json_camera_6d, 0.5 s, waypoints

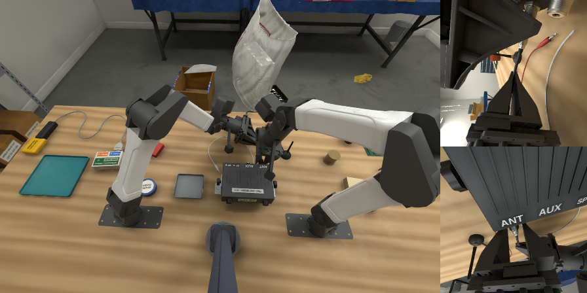R 144 56 667, -16 43 89, -98 -14 -11, 28. L 148 -8 711, 93 34 12, -30 56 78, 4. Camera 634, 0 -57 -82
{"right": {"position": [0.144, 0.056, 0.667], "rotation": [-0.076, 0.893, -0.444, -0.984, -0.138, -0.109], "gripper": 0.028}, "left": {"position": [0.148, -0.008, 0.711], "rotation": [-0.196, 0.760, -0.620, -0.296, 0.557, 0.776], "gripper": 0.004}}

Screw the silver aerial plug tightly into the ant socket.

{"right": {"position": [0.145, 0.057, 0.667], "rotation": [-0.116, 0.866, -0.487, -0.848, -0.342, -0.405], "gripper": 0.013}, "left": {"position": [0.148, -0.008, 0.711], "rotation": [-0.195, 0.760, -0.620, -0.296, 0.557, 0.776], "gripper": 0.002}}
